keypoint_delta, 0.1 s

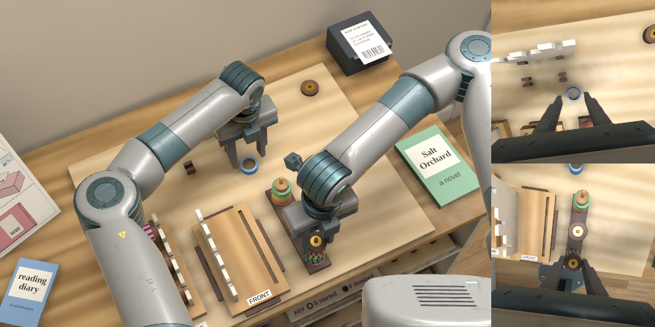R 80 1173 488, 0 100 0, 91 0 42, 43. L -56 1214 709, 0 100 0, 90 0 43, 54. Base. Camera 1279, -4 87 49, 100 5 0

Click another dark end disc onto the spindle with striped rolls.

R500499501514500505486500492 L500500501 B500500500
